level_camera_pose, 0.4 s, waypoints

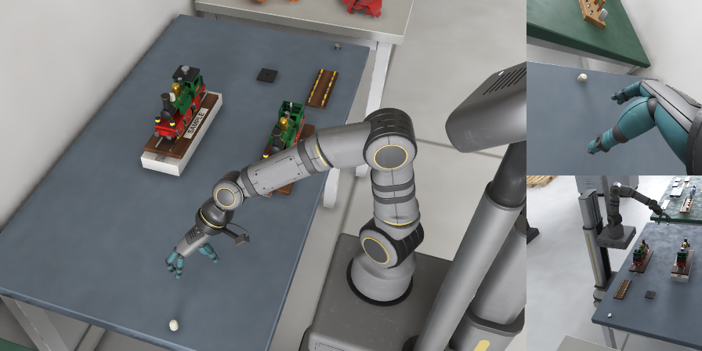R -154 974 632, 4 100 1, -94 5 -34, 75, tips 12 -5 105, 20 82 106, 5 84 105. Base. Camera 1061, -1 74 68, 100 1 0
R461744408504600501406505466075t500500500i500500500m500500500 B500500500

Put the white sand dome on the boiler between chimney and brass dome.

R450751384500600500411500455075t500499500i500503499
